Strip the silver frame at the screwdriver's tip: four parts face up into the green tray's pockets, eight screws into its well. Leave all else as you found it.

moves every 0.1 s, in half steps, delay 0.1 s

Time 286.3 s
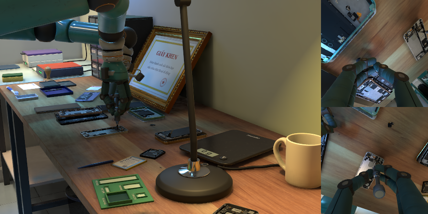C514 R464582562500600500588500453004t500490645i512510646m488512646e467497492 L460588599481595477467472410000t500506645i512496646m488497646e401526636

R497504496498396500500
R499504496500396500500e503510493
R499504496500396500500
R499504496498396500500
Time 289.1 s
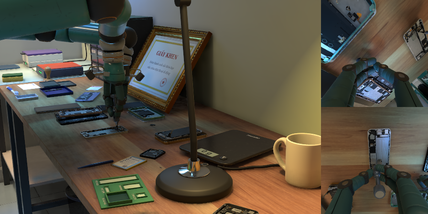C514 R464583560500600500445500583004t500490645i512510646m488512646e469503488 L460588599481595477466472410000t500506645i512496646m488497646e401526635

R500500502500438500500
hold
Rt500517492i500489496m500484493
Rt500513494i500492497m500487494
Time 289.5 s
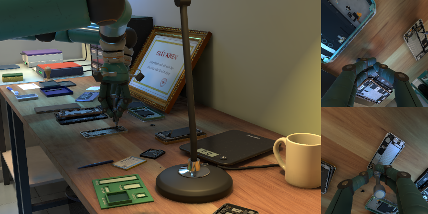C514 R465583560500600500413500549004t500490645i512510646m488512646e469504488 L460588599481595477467472410000t500506645i512496646m488497646e401526635

hold
hold
hold
hold
hold
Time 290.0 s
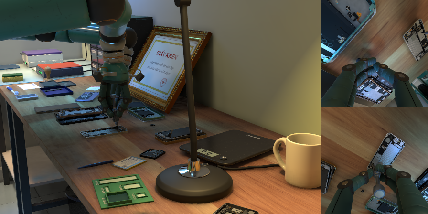C514 R465583560500600500413500550004t500490645i512510646m488512646e469504488 L460588599481595477466472410000t500506645i512496646m488497646e401526635

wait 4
R500496500
R500492500
R500492500
hold
hold
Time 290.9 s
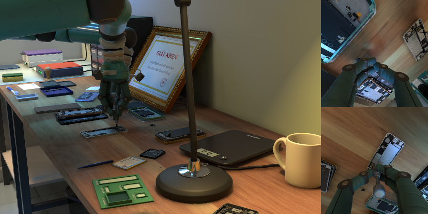C514 R465582560500600500413500550004t500490645i512510646m488512646e469503488 L460588599481595477466472410000t500506645i512496646m488497646e401526635

R502500500
R502502500
R500504500
R500504500
R500504500
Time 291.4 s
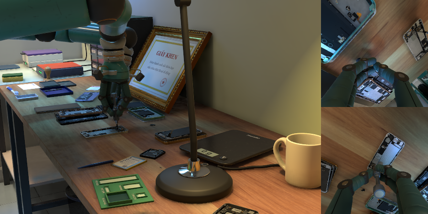C514 R465582560500600500413500550004t500490645i512511646m488512646e469503488 L460588599481595477466472410000t500506645i512496646m488497646e401526635

R500504500
R500504500
hold
hold
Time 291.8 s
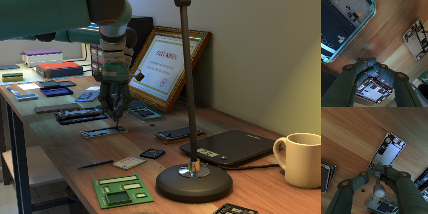C514 R465583560500600500413500550004t500490645i512510646m488512646e469504488 L460588599481595477467472410000t500506645i512496646m488497646e401526635

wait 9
R500500500
R500496500
R500492500
R500492500
hold
